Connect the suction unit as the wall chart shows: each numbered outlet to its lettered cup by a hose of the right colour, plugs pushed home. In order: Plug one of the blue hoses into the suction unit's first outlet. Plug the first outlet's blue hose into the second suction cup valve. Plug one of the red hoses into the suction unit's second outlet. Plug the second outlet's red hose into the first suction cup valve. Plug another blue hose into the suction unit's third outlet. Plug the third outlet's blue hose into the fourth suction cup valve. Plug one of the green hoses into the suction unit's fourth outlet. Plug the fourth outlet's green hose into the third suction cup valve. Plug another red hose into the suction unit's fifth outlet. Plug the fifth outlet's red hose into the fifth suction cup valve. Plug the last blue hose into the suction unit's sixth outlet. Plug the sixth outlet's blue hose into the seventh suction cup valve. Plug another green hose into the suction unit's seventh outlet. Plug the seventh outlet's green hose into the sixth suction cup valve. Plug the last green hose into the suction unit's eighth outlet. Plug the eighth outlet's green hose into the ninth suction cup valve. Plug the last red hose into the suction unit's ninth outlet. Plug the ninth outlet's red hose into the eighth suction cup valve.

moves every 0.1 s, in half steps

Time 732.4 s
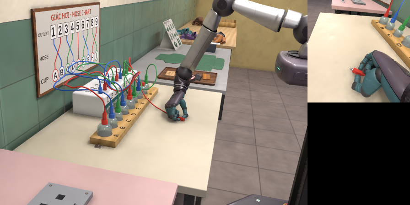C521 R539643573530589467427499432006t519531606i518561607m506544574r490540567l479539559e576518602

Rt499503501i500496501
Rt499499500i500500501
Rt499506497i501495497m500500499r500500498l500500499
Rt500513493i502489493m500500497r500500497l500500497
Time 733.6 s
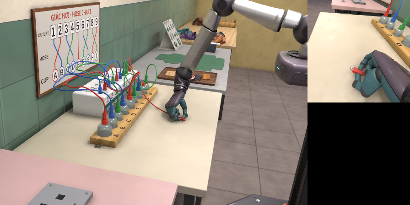C521 R539643574531589467427500432001t519535605i519558606m506544566r490540560l479540553e576518602

R504460499
R503448500t500513493i502489494m500500497l500501498e510458499
R501458502t500508496i501493497r499501498
Rt500506497i501494498m500501498l500501499
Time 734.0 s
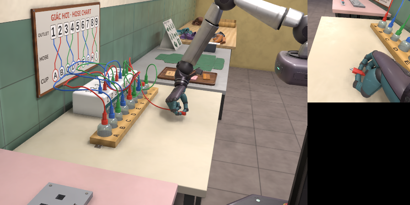C521 R539635573530589467427500432002t518534606i519558606m506544563r490542557l478541551e578512601

hold
Rt501507496r500502499
hold
hold
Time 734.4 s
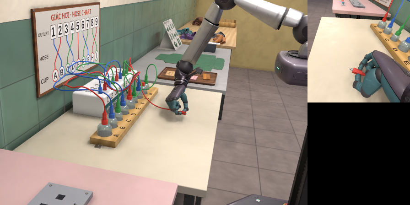C521 R539635574531589467427500432003t518534606i519558607m506545562r490543556l478542550e578511601

hold
R502474499500500503500
R502444499502498506500t501508496i501493497
R499406493507496515500t501510495i501491497
R497382487512494524500e547382481
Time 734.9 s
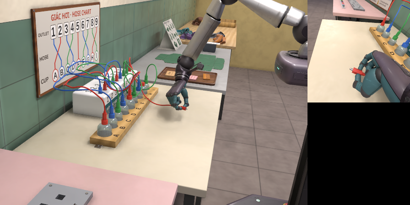C521 R539627573528591468427498431002t518534606i519558607m506545562r490544556l478542550e580504600

R495374475519492534500t501511494i501490496e561372479
R491378468525492542500t501514493i502489494e571376479
R489384462528490545500t502512494i502491495
R489388465528490548500t502510495i502492496
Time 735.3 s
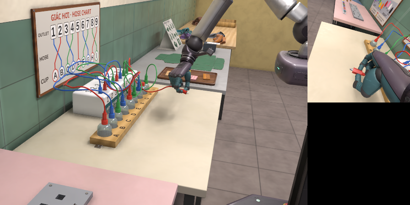C521 R537606569507598482432492427002t518534606i518557607m506545562r490544556l478542550e592482596

R487402485528490548500
R488424510529492546500
R485450541529492546500
R485474568529490546500
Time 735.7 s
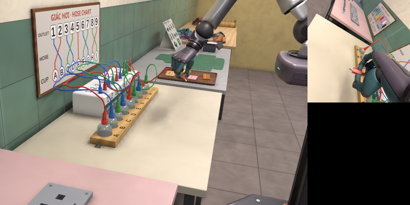C521 R533592569479598499439486422002t519534606i520557607m506545562r490544556l478542550e604470597

R483498594529490546500
R484518614529488546500t501512494i500491496
R484534629530488548500t501511494i500492496
R482542639532488546500
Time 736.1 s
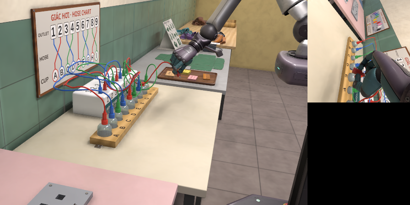C521 R529593588453587513448485416002t518534606i518557607m506545562r490544556l478542550e607474607

R484546641532486546500t502512494i502491496
R485548639532484546500t502511494i502492496e495580583
R485548634531482545500
R482548629531482545500i501492496
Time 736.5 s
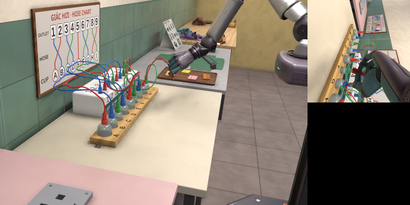C521 R524601613430568522460489409002t519534606i519558607m506545562r490544556l478542550e606487621

R461546623529482543500
R437544614528484542500
R408536592523488536500
R393528568518492527500t501512494i501491496
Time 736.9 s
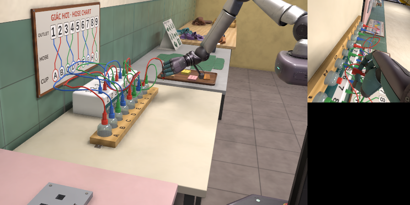C521 R514608634413544524471495404002t519534606i519557607m506545562r490544556l478542550e603506631

R393520541510494518500t502514493i502489495
R404512527508496512500t501516491i503486492
R426508516505498509500t501518490i503484491
R448504510t501520488i503483489
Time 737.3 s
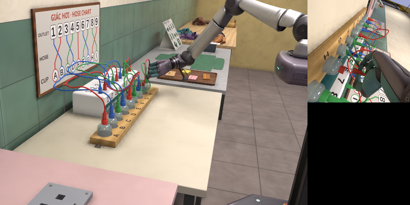C521 R496611640409535523475498403002t518534606i519557607m506545562r490544556l478542550e595520630

R473502505t502522487i504481488
R489498502501502502500t502518490i503484491
Rt502513493i502488494m500501499r500500499
Rt502510495i502491495
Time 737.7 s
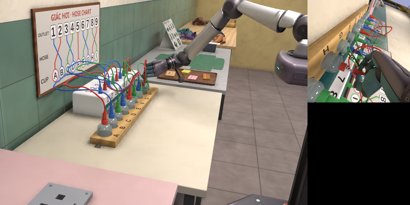C521 R493611641409533523475499403002t517535606i518557607m506545562r490544555l478542550e594523629

hold
Rm500500501
hold
hold
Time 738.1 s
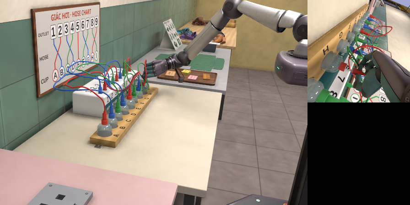C521 R493611641409533524474499403002t517534607i519557607m506546562r490543555l478542550e594523629

hold
R499502498495502497500
R497504500492502494500
R494506500488504492500
R496508501488504489500
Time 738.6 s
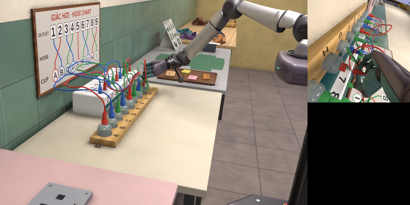C521 R492612641410537523473496404002t517534607i519557607m506546562r490543555l478542550e593523628

R497508500491504492500
R497508500
R499508498
R502508499499500498500e502514506
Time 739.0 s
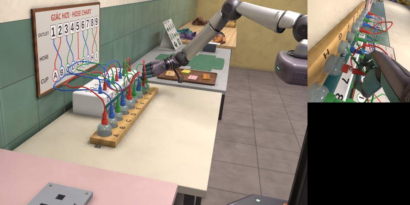C521 R491614641412541523471492404002t517534607i519557607m506546562r490543555l478542550e593525628

R502508499e503510503
R503506500
R502508499t502512494i501490495r500500501
Rt502514492i501488493
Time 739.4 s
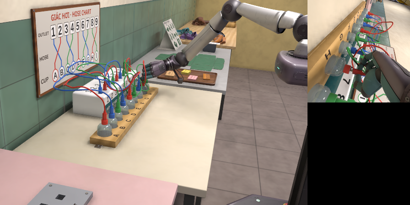C521 R491615641412542523471492404002t517534606i519557607m506546562r490543555l478542550e593526628

R503510500t503516491i502486492
R503498500t503519489i501483490
Ri497485491
Ri500483490
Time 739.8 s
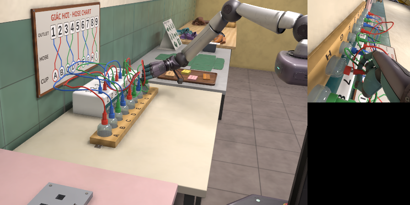C521 R491615641412542523471492404001t514536605i521557607m506546562r490543556l478542551e593526628

hold
hold
hold
R503498500498500501500t505515492i502486491m500500499r499500499
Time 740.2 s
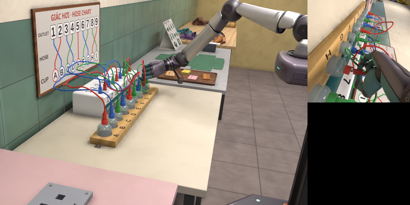C521 R491615641412542523471492404001t515536606i519557608m506546562r490543556l478542551e593526628

R503498503490500501500t504511495i501490494l500500499
R503500503484500500500t504510496i501490495
R503502503484500500500
R501506502t503511495m500500501l500500501
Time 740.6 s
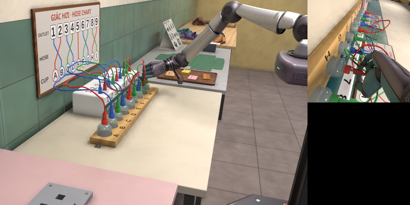C521 R491615642412543520471485405002t515535607i518557608m506546561r489543555l478542550e593528629

R503508500494500502500t503512494i502489494
R502510499496500501500t504515492i503487492
R503512500496500501500t504517491i503485491
R503514500496500501500t505519489i504483489
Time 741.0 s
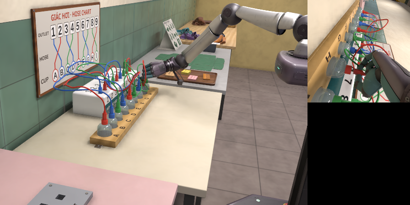C521 R491616642412543518472482406002t515535606i518557608m506546562r489543555l477542551e593530629

R503516500t505520488i504481488
R503518500t505521487i504480487
R503518500t506521487
R504520499
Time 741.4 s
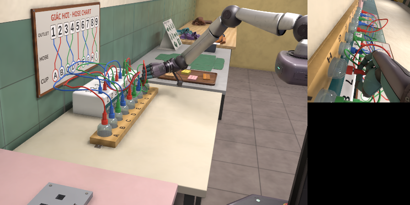C521 R491617642411542518472480406000t514536605i519558608m506546562r489543555l477542551e593532629

R504522499
R504520499
hold
R503498500
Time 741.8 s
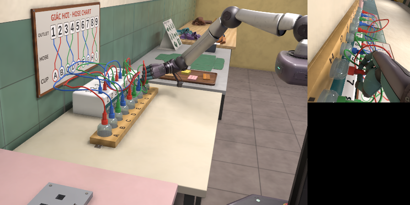C521 R491618642411542518472480406000t513537605i519558608m506546562r489543555l477542551e593533629

hold
hold
hold
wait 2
R503498500t506518489i504482488m500499501r500500501l501499501
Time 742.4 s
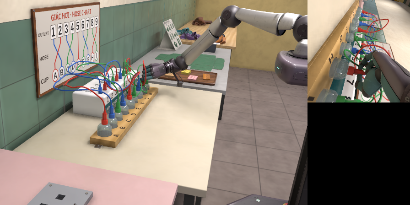C521 R491617642411543518472480406000t514536605i519557608m506546562r489543555l478542551e593532629

Rt504509496i501491494m500499504r500500503l500500502
Rt503496500i499504499m500499506r501498507l502497505
R510496499t503491502i499510500m500498508l501498507
R545488488t503490502i498511500m500499505r500499504l501498507
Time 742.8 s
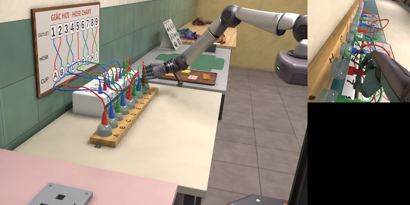C521 R492618642412543518472481406005t516533606i518561607m506544568r490541561l479540555e593532629

R585476477t502492502i499509501r500500502l500499505
R613460469t500497500i499503501m500501504r500500502l500500503
R619446467t500500499r500500502l500500501
R613430469i500498500m500500503r500500502e561392516
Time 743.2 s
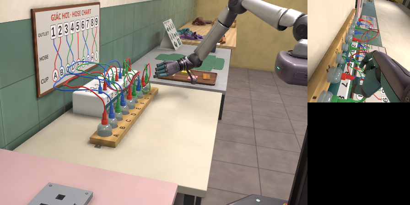C521 R510610637411543518471481406016t517526607i517569608m506544574r490541564l479539560e600517633

R609422470
R606416470r500499501
R603418470r500499501
R594424472
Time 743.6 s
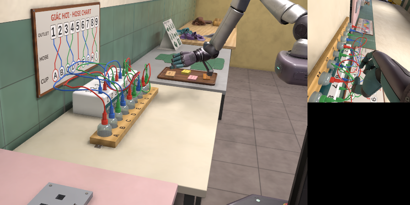C521 R529597632412543519471481406014t517526606i517568608m506543574r490540566l478539560e611499634

R581434478
R561448482
R545464488
R525480492
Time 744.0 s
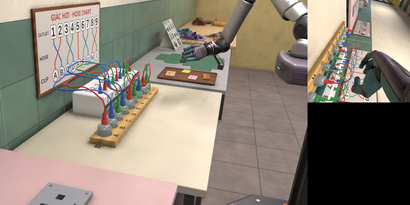C521 R539588630412543518471481406014t517526606i517568608m506543574r490540566l478539560e618487631

R513490497
hold
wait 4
R502498496
hold
